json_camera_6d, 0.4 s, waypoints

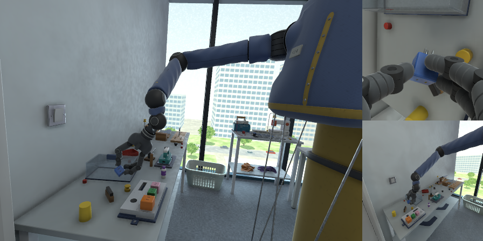R -263 205 782, -62 77 17, 78 61 9, 20, tips 0 -22 176, 15 12 175, -15 28 179. Base. Camera 464, 7 -99 -15
{"arm": {"position": [-0.263, 0.205, 0.782], "rotation": [0.033, -0.187, 0.982, 0.785, 0.613, 0.091], "gripper": 0.020, "thumb": [0.000, -0.022, 0.176], "index": [0.015, 0.012, 0.175], "middle": [-0.015, 0.028, 0.179]}, "base": [0.000, 0.000, 0.000]}

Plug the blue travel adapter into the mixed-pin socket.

{"arm": {"position": [-0.225, 0.205, 0.786], "rotation": [0.166, 0.092, 0.982, 0.725, 0.664, -0.185], "gripper": 0.004, "thumb": [0.000, -0.012, 0.172], "index": [0.015, 0.012, 0.175], "middle": [-0.015, 0.008, 0.173]}, "base": [0.000, 0.000, 0.000]}
